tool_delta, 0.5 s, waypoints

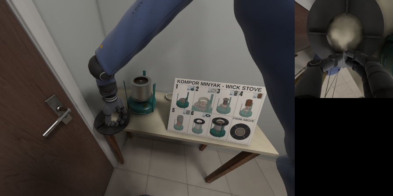R -173 502 373, 0 100 0, 66 0 75, 8, tips 0 -15 176, 15 15 178, -15 15 177. Base. Head 8 40. Camera 535, 0 65 76, 100 0 0

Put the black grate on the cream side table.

R500500500500499501505t500499499i500502499m500499499
